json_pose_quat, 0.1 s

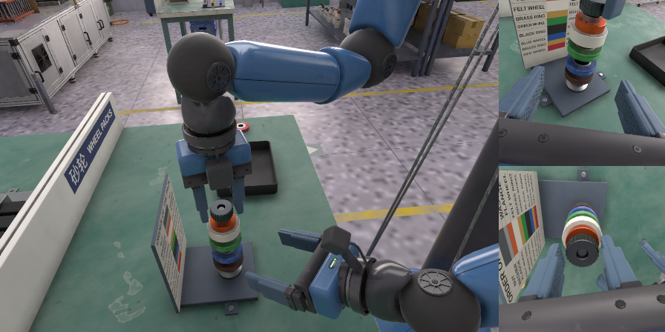R 516 -158 181, 0 0 -100, -98 22 0, 45. L 475 -73 120, 41 -85 -35, -90 -43 0, 85. Camera 634 171 531, -36 -70 -62, -87 49 -4
{"right": {"position": [0.516, -0.158, 0.181], "rotation": [0.001, 0.626, -0.780, 0.001], "gripper": 0.045}, "left": {"position": [0.475, -0.073, 0.120], "rotation": [0.304, 0.694, -0.438, 0.485], "gripper": 0.085}}

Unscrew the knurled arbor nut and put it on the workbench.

{"right": {"rotation": [0.001, 0.423, -0.906, 0.001]}}
